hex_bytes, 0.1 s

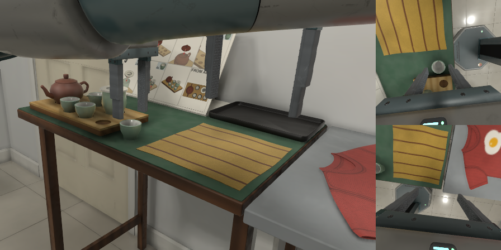R 103 111 465, 0 100 0, 81 0 -59, 128. L -117 204 679, 0 100 0, -57 0 -82, 66. Base. Camera 271, 2 32 95, 100 -6 0

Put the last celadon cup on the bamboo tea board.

8008008008008008000007FD8058378008008007B2800800800
